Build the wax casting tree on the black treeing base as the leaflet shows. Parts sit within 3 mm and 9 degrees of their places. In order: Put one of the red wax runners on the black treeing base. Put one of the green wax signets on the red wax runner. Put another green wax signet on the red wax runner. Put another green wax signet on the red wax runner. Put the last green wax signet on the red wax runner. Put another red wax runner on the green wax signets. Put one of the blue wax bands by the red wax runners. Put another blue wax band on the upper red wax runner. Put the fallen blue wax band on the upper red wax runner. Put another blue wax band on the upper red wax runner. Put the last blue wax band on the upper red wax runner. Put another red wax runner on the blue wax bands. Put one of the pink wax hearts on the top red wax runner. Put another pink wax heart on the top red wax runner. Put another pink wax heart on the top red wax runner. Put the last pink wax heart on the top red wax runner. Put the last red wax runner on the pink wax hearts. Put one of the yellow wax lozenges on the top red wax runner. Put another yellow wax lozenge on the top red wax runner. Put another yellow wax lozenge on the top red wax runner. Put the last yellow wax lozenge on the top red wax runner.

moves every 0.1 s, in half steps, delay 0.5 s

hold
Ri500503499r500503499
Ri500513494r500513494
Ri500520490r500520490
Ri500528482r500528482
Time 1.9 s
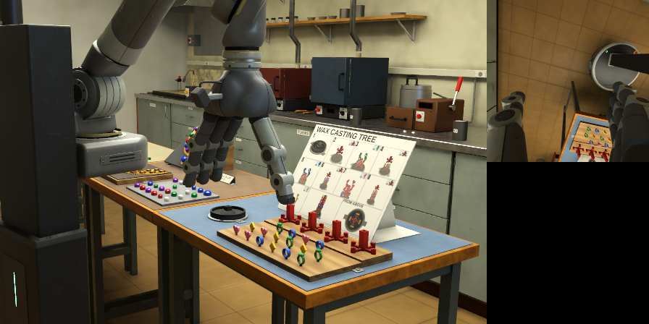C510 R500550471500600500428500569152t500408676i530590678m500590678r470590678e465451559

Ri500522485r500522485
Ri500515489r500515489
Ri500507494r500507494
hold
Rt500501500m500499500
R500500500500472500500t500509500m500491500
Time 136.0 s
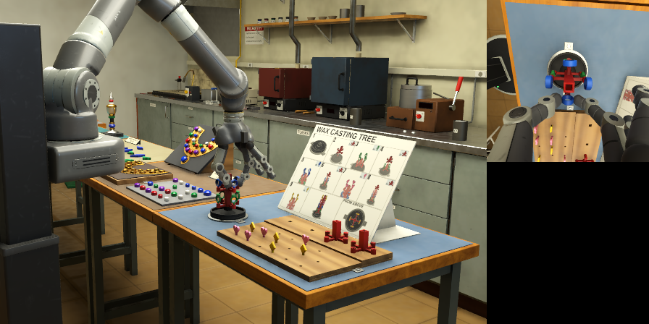C510 R494592665502600501583498556021t500477676i530616664m500521679r470616664e424454646

R507476492500494500500i500507495r500507495
R527478476500484500500i500506495r500506495
R547486458497474501500i500504497
R559496448497468501500i500502498r500503497
R560502446500464500500
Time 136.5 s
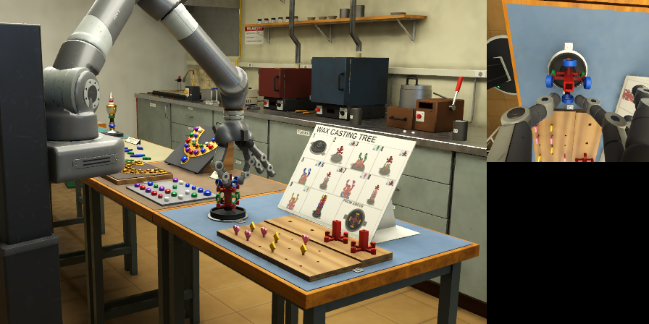C510 R494590665502600501583498556027t500474676i530617663m500524679r470618662e424453644

R557506449500464500500i500501499e550506477
R554506450500464500500r500505496e547510480
R553508454500464500500
R551508453500464500500r500503497
R551508453500464500500
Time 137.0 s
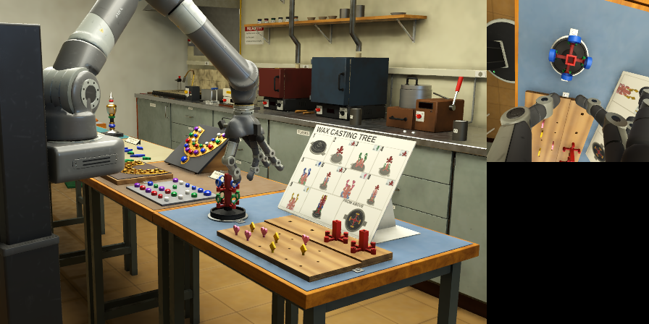C510 R506587654501600500566499575028t500473676i530624658m500524679r470621660e433452638

R550508455500464500500
R549508457498464499500
R549508457499464497500
R550508455501464498500
R550508455500466500500
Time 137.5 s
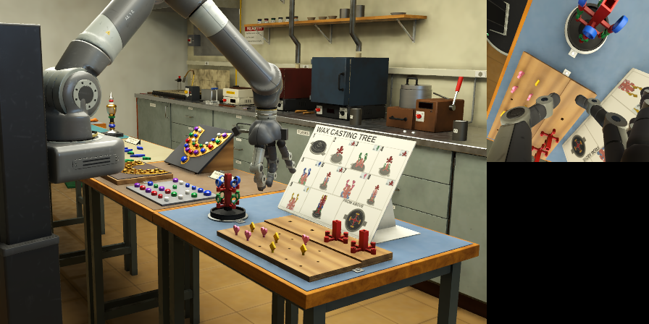C510 R519589642501600500540499592028t500473676i530625657m500524679r470625657e447454631

R550508455500466500500
R550510455500464500500e539520472
R551508453500464500500
R553510452500464500500
R556510451501464498500
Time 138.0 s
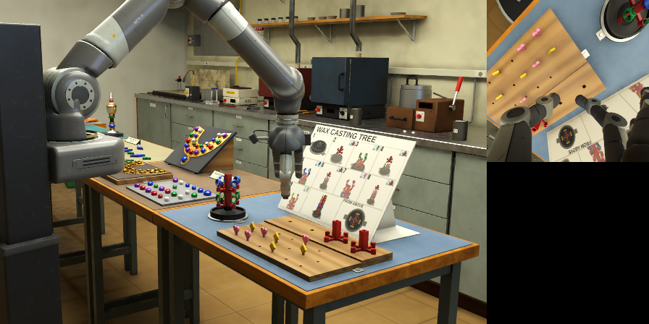C510 R533591630501600500505500600028t500473676i530625657m500524679r470625657e459458622

R557512449501464498500
R557514449500466500500
R551518453500470500500
R537518465499478497500
R523516479499486497500
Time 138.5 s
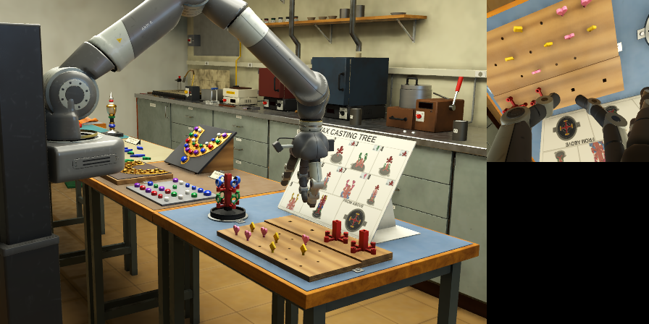C510 R548594617500600500471500596028t500473676i530625657m500524679r470625657e470465613

R509508493
hold
R500500500500500500500
hold
hold
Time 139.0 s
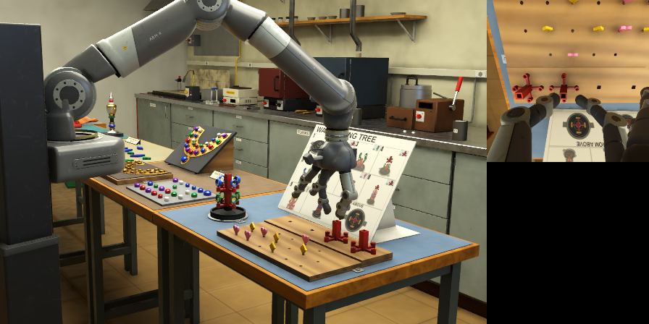C510 R561598605500600500445500584028t500473676i530625657m500524679r470625657e479473605

R501512503
R501524503
R502530501
R500526500
R497518501e504512506
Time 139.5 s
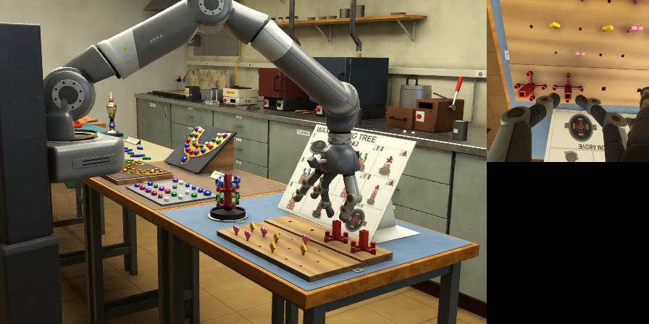C510 R561599605500600500445500583028t500473676i530625657m500524679r470625657e480474604

R499510502e501506507
R500506500e501502503
hold
hold
hold
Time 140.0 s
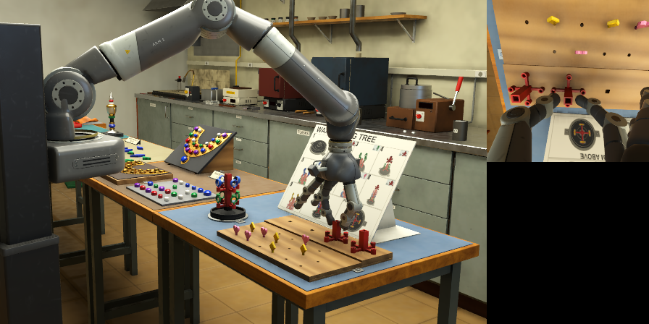C510 R562605605500600500445500583028t500473676i530625657m500524679r470625657e482478605

Rt500505500m500495500
Rt500509500m500492500
Rt500504499i500498502m500494498r500497502
Rt500503500i500501500m500496500r500500501
Rt500505500m500495500
hold
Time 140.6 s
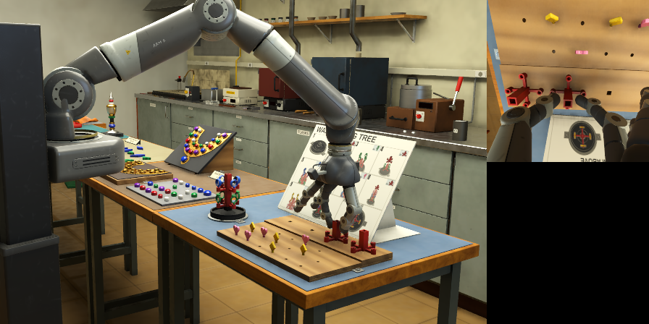C510 R562606605500600500445500583027t500474676i530625657m500524679r470625657e482478605

Rt500501500m500499500
Rt500502498i500498501m500494497r500498502
R500498500t500503498i500495504m500493497r500494505
R500486500t500505498i500494505m500492497r500493506
R497470503i500496503r500492506
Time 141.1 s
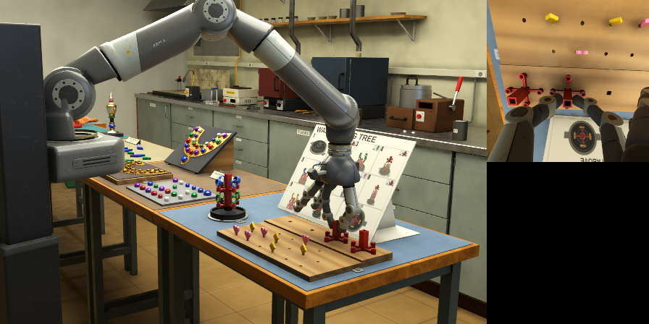C510 R562606605500600500445500583013t500480676i530625657m500517679r470624657e482478605

R480458518i500499501r500492506
R463450535r500492506
R444452553i500501499r500492505
R431458565r500493505
R423464570e441448535
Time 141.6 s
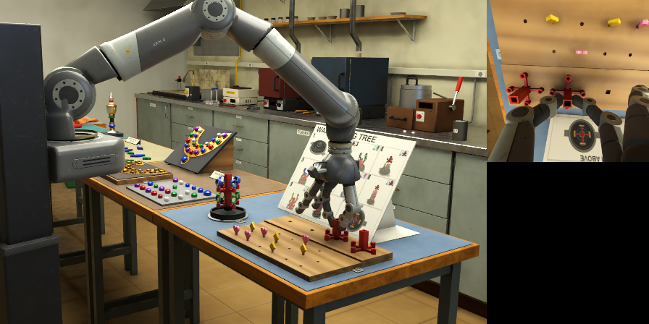C510 R561603605500600500445500583012t500481676i530614666m500516678r470618663e481476605

R423466570i500498501r500497502e439452534
R423468570i500496502e441456530
R424468571e442460526
R424470571i500495503e441464524
R424470571e442466520
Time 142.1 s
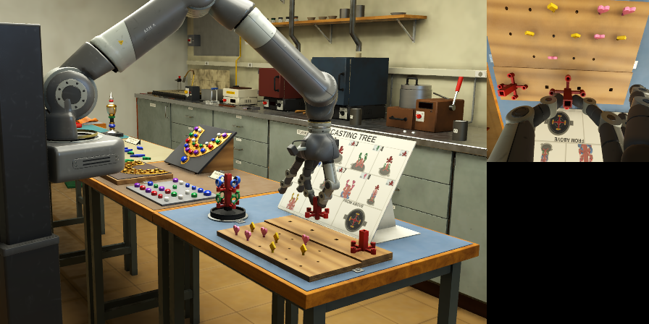C510 R543590622501600500445501583012t500481676i530613666m500516678r470607670e467461612

R424470571e443468518
R424470571e443472514
R423470570e444474512
R422470572
R424470571
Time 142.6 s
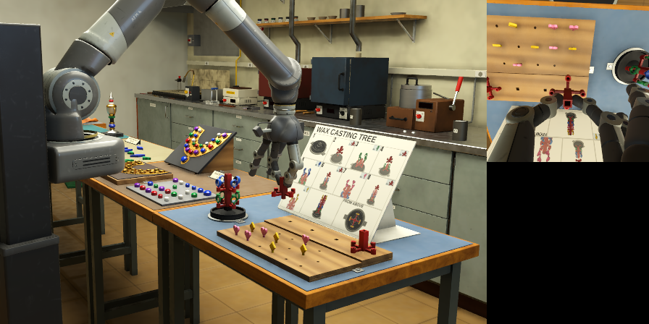C510 R524583639501600500445501583012t500481676i530608670m500516678r470605671e451450619

R425472569
R429478564
R439488555
R461500538
R479510520
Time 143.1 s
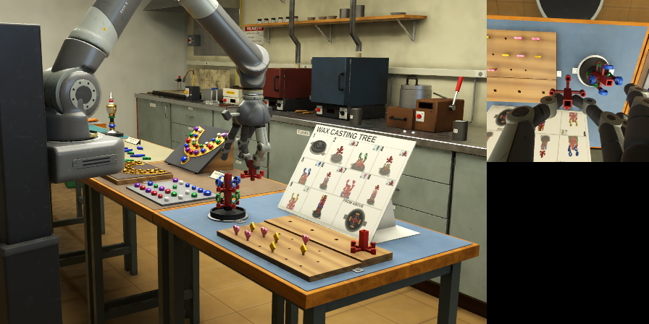C510 R501573661501600500445501583012t500481676i530606670m500516678r470605671e435443622

R493510506
hold
hold
hold
R500504500504500501500
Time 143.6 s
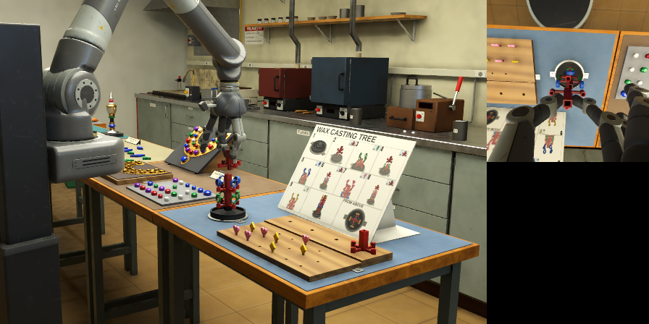C510 R489572672501600500445501583012t500481676i530606670m500516678r470605671e428441625

R499508502
R500510500502500501500
R500512500
R500514500
R500514500
